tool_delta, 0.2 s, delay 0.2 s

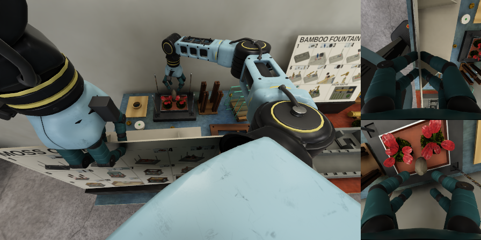R -31 508 554, 0 100 0, -97 0 23, 37, tips 19 -27 131, 19 26 131, -19 25 131, -19 -25 131. L -126 231 94, 0 100 0, -1 0 100, 0, tips 19 3 130, 19 -11 130, -19 -9 130, -19 5 130. Base. Head -41 57. Camera 640, 0 84 55, 100 0 0

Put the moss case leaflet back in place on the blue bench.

R500500500500500500499t500500500i500500500m500500500r500500500 L501524526500500500500t500493497i500515492m500516492r500483491 B500500500 E501500
